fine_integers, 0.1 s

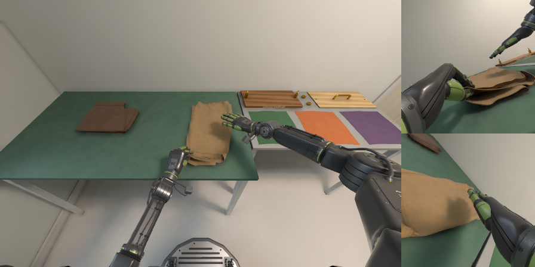R 636 -172 815, 25 18 -95, 79 54 31, 30, tips 56 104 75, 27 144 97, 4 153 102, -18 145 97, -40 122 85. L 520 50 800, 70 -42 -58, -64 0 -77, 0, tips 13 -39 125, 24 -49 125, 7 -51 126, -10 -43 56, -22 -42 51. Base. Head 0 48. Camera 102 -1 1409, 67 0 -75, 0 -100 0
63641,-17245,81549,13856,26326,4191,2955,5558,10391,7454,2681,14372,9706,386,15318,10193,-1760,14492,9733,-4031,12244,8480,51951,5042,79976,-16066,19678,-12328,0,1350,-3906,12513,2359,-4904,12534,687,-5064,12555,-1000,-4297,5595,-2192,-4193,5084,0,0,0,-9,8389

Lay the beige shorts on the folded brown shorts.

63644,-17246,81548,13863,26334,4175,2937,5507,10360,7414,2676,14370,9711,389,15294,10267,-1769,14518,9733,-4031,12246,8477,51739,5663,79969,-16071,19675,-12332,0,1936,-7417,10779,1837,-3382,11785,428,-3548,11669,-1012,-4320,5580,-2155,-4194,5074,-7,-2,0,-4,8388
